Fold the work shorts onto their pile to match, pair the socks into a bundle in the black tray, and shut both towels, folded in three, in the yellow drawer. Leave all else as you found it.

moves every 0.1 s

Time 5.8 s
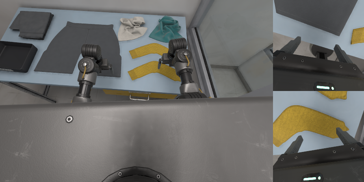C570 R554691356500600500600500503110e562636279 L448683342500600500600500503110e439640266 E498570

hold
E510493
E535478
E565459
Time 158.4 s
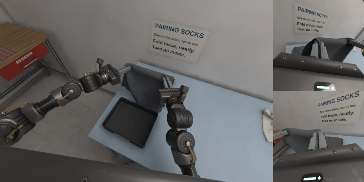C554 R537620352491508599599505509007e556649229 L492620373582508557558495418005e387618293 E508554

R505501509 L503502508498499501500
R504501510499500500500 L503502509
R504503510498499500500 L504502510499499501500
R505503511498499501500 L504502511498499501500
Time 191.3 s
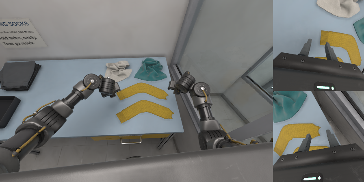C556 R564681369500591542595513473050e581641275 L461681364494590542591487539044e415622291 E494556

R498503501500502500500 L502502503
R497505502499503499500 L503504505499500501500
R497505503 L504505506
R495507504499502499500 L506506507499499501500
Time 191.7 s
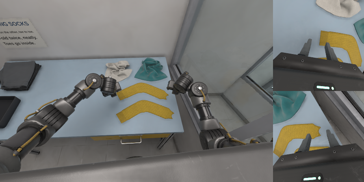C556 R563682370502591542595512470050e582640276 L463683366493591542591488540044e417621293 E494556

R494510504499503499500 L507508508498498501500
R494512505499504499500 L508510510498497501500
R494515505498505499500 L508514512498497501500
R492517506498504499500 L509516512498498501500
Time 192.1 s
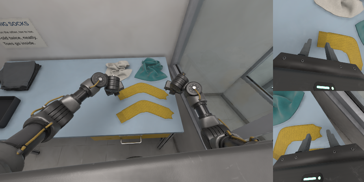C556 R561686372505591540593510465050e584639280 L465686369491592539590491543044e423619297 E494556

R492519505498504498500 L509519512498498501500
R493521505499504498500 L508520511499498501500
R495522504499503499500 L507521509499498501500
R497522502 L505522505
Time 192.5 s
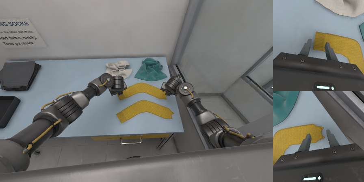C556 R558696374510592537591506459050e584636284 L469695374488593536589494546044e433616300 E494556

R498520501 L503521503
R498517501500500500500 L501518501
R498514501 L501515501
R498511500 L501513501
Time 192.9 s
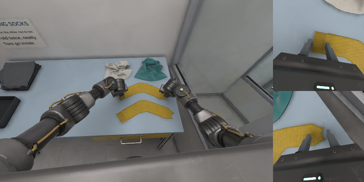C556 R557703375510593536591506459050e583636286 L470703376488593536588494546044e440615301 E494556

R500509500 L500510500
R500507500 L500507500
R500505500 L501506499
hold
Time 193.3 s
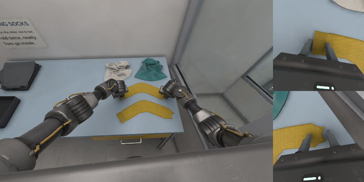C556 R557707375510593537591506459050e582635287 L470706376488593536588493546044e443615301 E494556

hold
hold
R500501500 L499501500
R500502500
R500502501 L500502501
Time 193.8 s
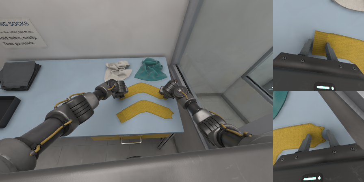C556 R557707375510593537591506459050e582635287 L470707376488593536588494546044e444615301 E494556

R500502501 L500502501
R500502501 L500503501
R500502500 L500502501
R500502500 L500502501
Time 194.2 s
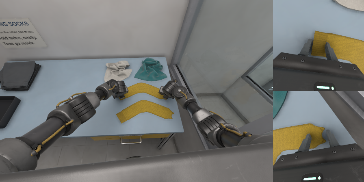C556 R557708375510593537591506459050e582635288 L470708376488593536588494546044e446614301 E494556

R501502501 L499502501
R500502501500500500493 L500502501500500500494
R498501502 L502501501
R496501502500500500486 L503501502500500500488
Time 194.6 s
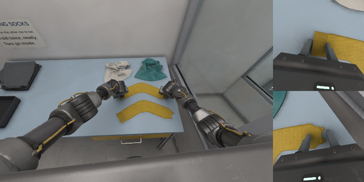C556 R557709376510593536591506459050e582635289 L470709377488592536588494546044e448614302 E494556

R495501503 L504501502
R496500503500500500493 L503501503500500500493
R496500503 L503501503
R496501502500500500492 L503501502500500500495
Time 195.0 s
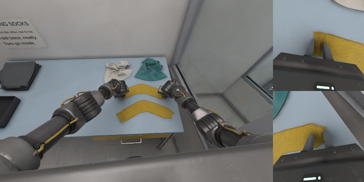C556 R556708376510593536591506459029e580634289 L471709378488592536589494546025e452612302 E494556

R496502502 L502501502
R496502502500500500494 L502501501500500500494
R497501502 L502502501
R497502501500500500494 L503502502500500500495
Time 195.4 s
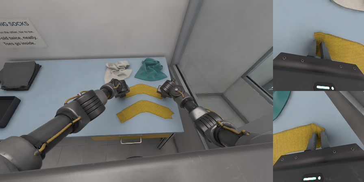C556 R554709378510592537591506459015e579634291 L472709378488592536589493546014e457610303 E494556

R497502502 L504502502
R498502502500500500495 L502503501500500500495
L501503500499500500495
R500503501
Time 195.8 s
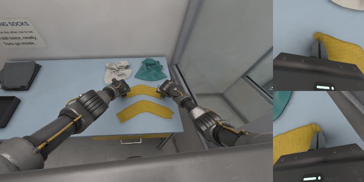C556 R553709378510592537591507459003e578634291 L473709379489592537589493546004e459610302 E494556

hold
R500503500
L499503500500500501490
hold
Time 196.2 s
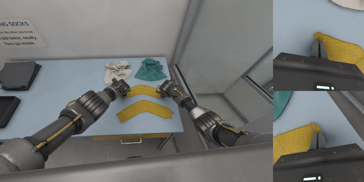C556 R553709378510592537591507459003e578634291 L474708380488592536589493546004e459610302 E494556

hold
hold
hold
R500504501
hold
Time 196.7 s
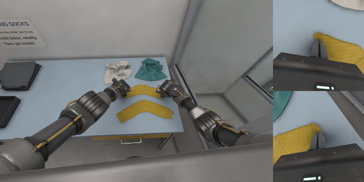C556 R553709379510592537591507459003e578634292 L474708380488592537589493546004e459611302 E494556

R500503500
hold
hold
hold
R501504500
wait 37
R501501500 L499502500500500499500e488517490
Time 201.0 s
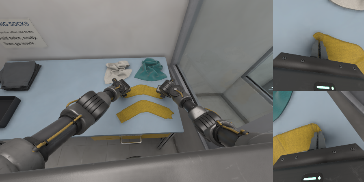C556 R553709378510592537591507459003e578634291 L474708380488592537589493546004e460611302 E494556

R501497500500499501500 L499498500501500498500
R500494500502498503500 L498494499502500497500
R500491500503497504500 L498491498503501497500
R500489498503497504500 L499489498504502496500
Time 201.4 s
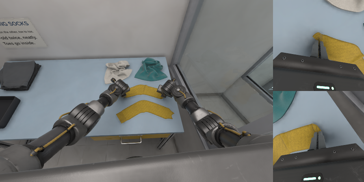C556 R553706378505592540592512462002e581635288 L474706379492592539589489545004e450621294 E494556

R501486498504497504500 L500487498504503496500
R501484498504497505500 L500484498504503495500
R500482498504496506500 L500482498505503495500e483517481
R500480498504496506500 L499481497505503494500
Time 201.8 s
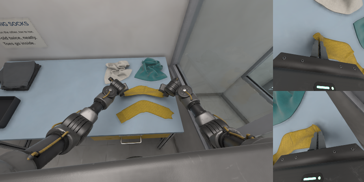C556 R553699377496589545592520467002e584637283 L473699378500589545589480540004e441629287 E494556

R500478497504495506500 L499479496505504494500
R500477496504495507500 L499476495504504494500
R500475495504495507500 L500475494504504493500
R500475493503496507500 L500474492504504493500
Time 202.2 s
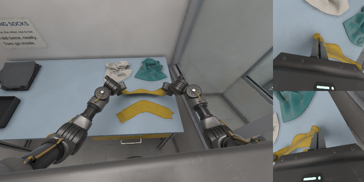C556 R553689375485586549592530475002e586639278 L473689376511586550589469534004e436634279 E494556

R501475492503495507500 L499475490505505493500
R502479488503495506500e506503490 L500479485504504494500
R503484486503495505500 L501485481503503495500
R504490485502496505500 L502490479502502496500
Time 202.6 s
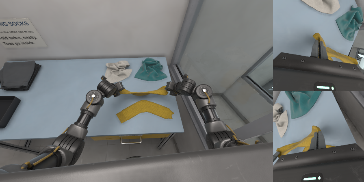C556 R554681370475582552591538482002e588640274 L473681369520582554588461527004e433639270 E494556

R504494485501497504500 L503494478502501497500
R504496486500498502500 L503496480
R503497486500498501500 L504498481501499499500
R503498489 L503498484
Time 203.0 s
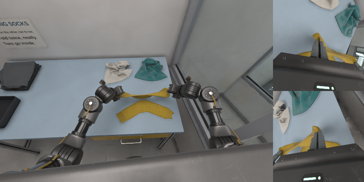C556 R555679364471581551590541485002e591641269 L475680361521581555587458527004e432643262 E494556

R503500490500499501500 L503500485500499499500e496504488
R502499492 L503499488e496502492
R502499493 L502500490
R501500494500499500500 L501500492
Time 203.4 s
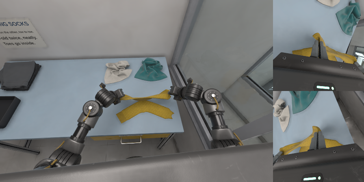C556 R556679361470581551590542486002e592641266 L475679356522580555586458528004e431644257 E494556

R501501495 L501500493
R501500497
hold
L500500500
hold
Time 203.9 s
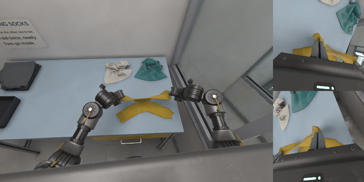C556 R557679360470581551590542486002e592641265 L476679355522581555586458528004e430644256 E494556

hold
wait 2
R500500503501500500500 L500500502
R500500505 L500500505501500500500
R499500507501499501500 L500500507
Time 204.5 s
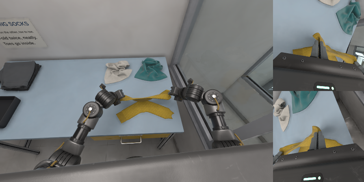C556 R557679361470580552590542487002e592641266 L476679356522580556586458528004e431644257 E494556

R499500507 L499500507
R500500507500500500500 L500500507
R500500506 L500500507
R500503504500500500500 L500503504501500499500
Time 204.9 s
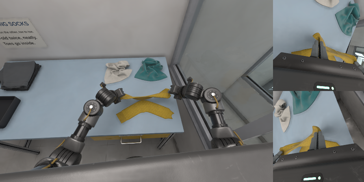C556 R556679364469580552590543487002e592641268 L476680359522580556586458527004e431644259 E494556

R500506500501500501500 L499506500
R500509496 L499509496
R500510494501499501500 L500509494501501499500
R500510492500499501500 L501510492
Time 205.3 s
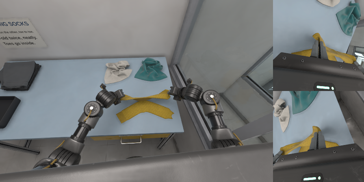C556 R556683363468579552589544488002e592641266 L476683358523579557586456527004e430644257 E494556

R501510490 L501510490500500499500
R501510489500500501500 L501511488
R500510487500500501500 L501510488500499499500
R500510486499500501500 L501510487500499498500
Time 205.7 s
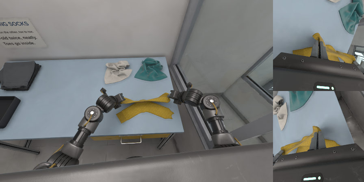C556 R557687359467579552589545488002e593642261 L476687354523579557585455527004e429645253 E494556

R500510486499500502500 L501510486
R501510487500499502500 L500510486500500498500
R501511487500499502500 L501511487500500497500
R501511487499499503500 L501511487500500496500
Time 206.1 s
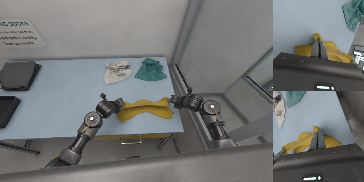C556 R557691353464578551588547489002e593643255 L476691348526578557584453528004e428646248 E494556

R501511486499499504500 L500511487500500496500
R500511487500499504500 L500511487500500496500
R500511488500499504500 L500511488501500497500
R500510489500499503500 L500510489501500497500
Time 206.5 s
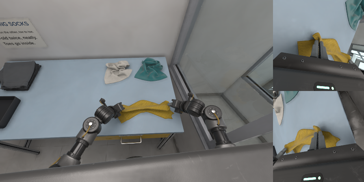C556 R557695349460577550585551489002e594644251 L477695344529577557581449528004e427647242 E494556

R501510490500499502500 L500510490
R500510491 L501510491
R500509492501500501500 L501509491501500499500
R500508492501500501500 L501508492
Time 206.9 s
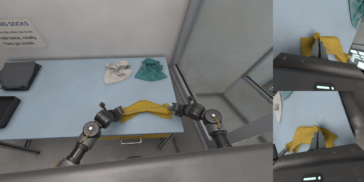C556 R557700344457576550584554491002e594644247 L477700339531576557580447527004e427648238 E494556

R500508492 L500508493
R500507494 L500507494500500499500
R500507495500500501500 L501507495e496500497
R500506496 L501506495
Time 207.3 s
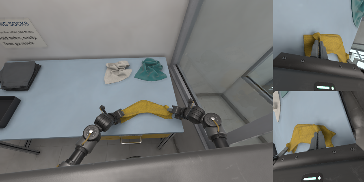C556 R557703342457575550583554491002e594644245 L477703337532575558579446527004e426648236 E494556

R500505496 L500505496
R500505496 L500505496
R500505496 L500505496
hold
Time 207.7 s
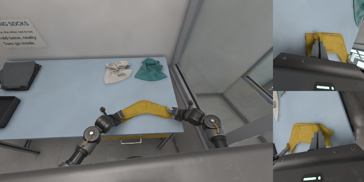C556 R557705340456575550583555491002e593644243 L477705335532575558579446527004e426648235 E494556

R500501499
L500500500
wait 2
R500499500500499500510 L500500500501500500510
L500500500501500500508
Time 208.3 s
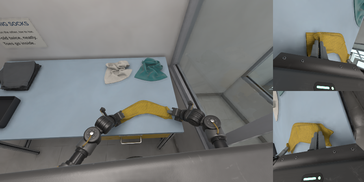C556 R557705340456575550583555491002e593644243 L477705335532575558579446527004e426648235 E494556

R500500500 L500500500500500500500
hold
hold
hold
R500500500500500500506 L500500500500500500506
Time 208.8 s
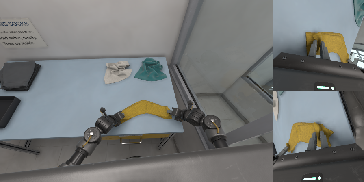C556 R557705340456575550583555492012e594644243 L477705335532575558580446527012e426648235 E494556

R500499500 L500499500
R500499500500500500508 L500499499500500500508
R501499500
R502500499 L498500499
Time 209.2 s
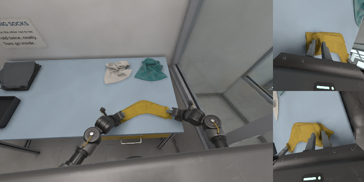C556 R557705340456575549583555492020e594644243 L477705335532575558579446527020e426648235 E494556

R503500499 L497500498
R505500498 L495500497
R507499497 L494500496
R508499497 L493499496
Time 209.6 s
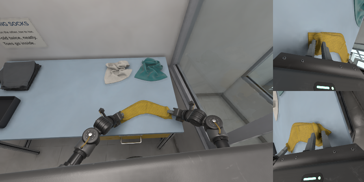C556 R559705339456575549583555491020e595644243 L476705334532575558580446527020e424648234 E494556

R509500497 L492500495
R510500496 L491500494
R511500495 L490500493
R511499495 L490499493
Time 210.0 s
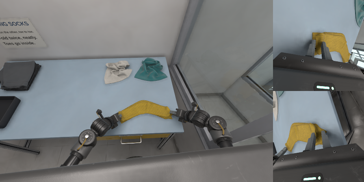C556 R563705338456575549583555492020e598643241 L472705331532575558580446527020e422647231 E494556

R511499495 L490499493
R511497496 L490497494500500500503
R511494496 L490494494
R510490496500500500508 L491490494500500500508
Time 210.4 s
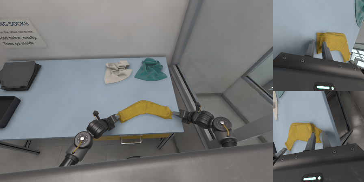C556 R568703336456575550583555492020e601642240 L468703329532575558580446527023e418647228 E494556

R508486497 L493486495
R506482498500500500516 L494482496500500500508
R505480498 L495480497
R504481499500500500507 L497482498500500500508
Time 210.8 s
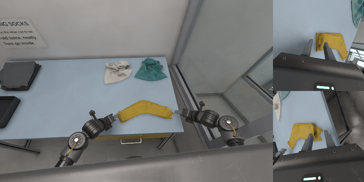C556 R570697335456575550583554491036e605640238 L465697327532575558579446527036e415646226 E494556

R502486500 L498487499
R501491500 L499491500
hold
L500499500
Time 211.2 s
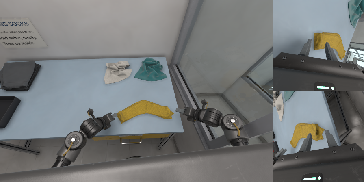C556 R571692335456575550583555491044e606639238 L465692327532575558580446527044e414646225 E494556

hold
hold
R498500500499501499500 L497499500499500501500
R497500501499501498500 L493498500499501502500
R495500501499502497500 L490496501499501502500
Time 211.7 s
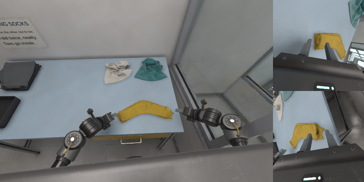C556 R570693335457576549584554490044e606639239 L463692327531576557580447527044e414646226 E494556

R495500502499502496500 L489496501499501503500
R494500502498502496500 L488495501499501503500
R494500502498502495500 L487495501498502504500
R493501502498502494500 L484494502498502505500
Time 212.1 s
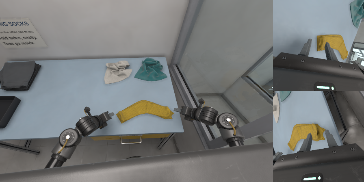C556 R569693335462579549586549487044e603640240 L459691327529578556582450526044e410645228 E494556

R493502502498503494500 L481494503498502506500
R492502503497504493500 L478494502498503506500e483494511
R490502502497504492500 L475493502498503506500
R490502503497504492500 L472493503498503507500
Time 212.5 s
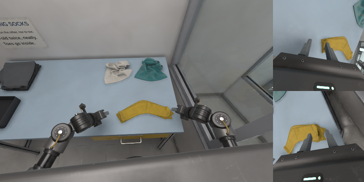C556 R565694337474584547590539481044e599642241 L450688328524582553588459524044e404643232 E494556

R490503503496504491500 L471493503497503508500
R490505503496504490500 L470493504497504508500
R490506503496504490500 L469494504497504508500
R489507502496505490500 L468494505498504508500
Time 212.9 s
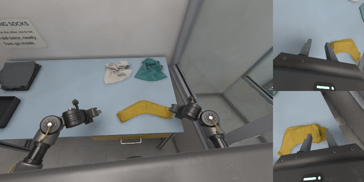C556 R561696338487589544593526474044e593644244 L438685329517586549593469521044e398640238 E494556

R489508502496505489500 L468495504498504508500
R490509502496504490500 L468497504497504507500
R493510502497503492500 L469498505497504506500
R496510501498503494500 L472498505498504506500
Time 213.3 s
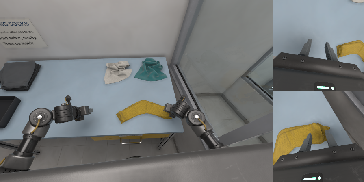C556 R557699339501592539594513468044e594643251 L426683331512588546596479517044e391636243 E494556

R498510500499502496500 L474498504499504506500
R499508499499501498500 L476498504499504505500
R499507499 L478499504499503504500
R499507500500500499500 L482499503499503503500
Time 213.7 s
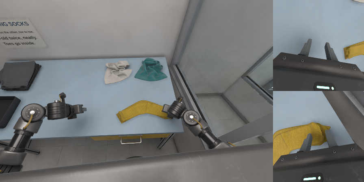C556 R556703339506593537594508465044e596642255 L415683333507590544598487511044e386632245 E494556

R500507500 L484499503499502503500
R500505501 L486499503500502503500
R500504500 L489500502500502502500
R500504500 L490500501500502502500
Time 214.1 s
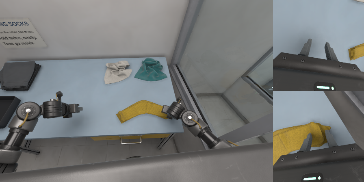C556 R556705339507592538594507465044e597642256 L409683334505590543599490508044e383630246 E494556

R500503499 L492500502
R500502500 L495500501
hold
hold
